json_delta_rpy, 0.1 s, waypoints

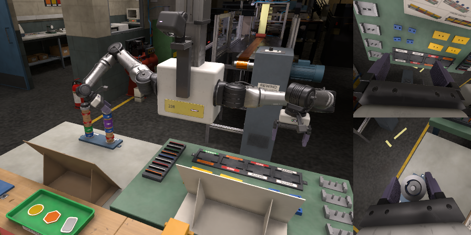R 35 -515 258, -43 56 -71, 79 61 0, 57. L 250 480 405, 0 0 -100, 0 -100 0, 94. Base. Camera 1129 382 865, -83 -34 -44, -38 92 2

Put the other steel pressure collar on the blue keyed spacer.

{"right": {"position": {"x": -0.2, "y": 0.0, "z": -7.7}, "rotation": {"roll": 0.0, "pitch": 0.0, "yaw": -0.1}, "grip": 0.81}, "left": {"position": {"x": 0.0, "y": -0.2, "z": -0.4}, "rotation": {"roll": 0.1, "pitch": 0.1, "yaw": 0.7}}, "base": {"forward": -0.3, "left": 0.1, "turn_left": 0.0}}
